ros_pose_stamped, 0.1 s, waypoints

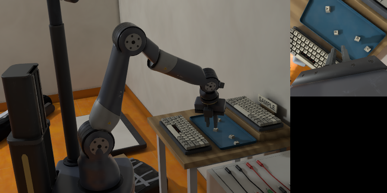R 484 212 65, 10 33 -94, 95 -32 -1, 20. Camera 300 -1348 816, -4 93 -37, 100 2 -6
pose: {position: {x: 0.4837, y: 0.2125, z: 0.0650}, orientation: {x: -0.802, y: -0.572, z: -0.138, w: 0.106}}
gripper: {position: 0.0197}

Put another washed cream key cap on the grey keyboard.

pose: {position: {x: 0.5319, y: 0.1824, z: 0.0644}, orientation: {x: -0.694, y: -0.699, z: -0.120, w: 0.126}}
